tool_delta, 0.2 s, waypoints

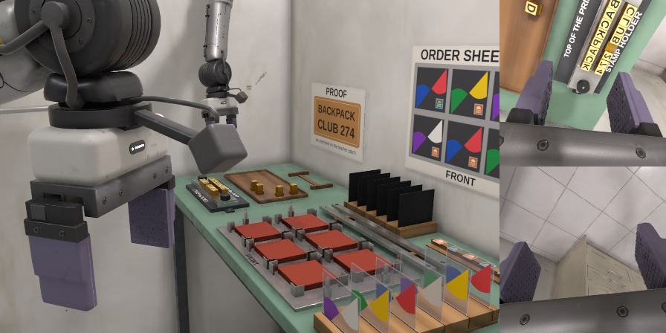R -105 157 338, 0 100 0, -35 0 -94, 94. L -84 259 1391, 10 98 -15, -83 0 -56, 55. Base. Camera 1326, 0 25 97, 100 2 0

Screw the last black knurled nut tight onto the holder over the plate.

R500500500 L546492478500501499539 B500500500
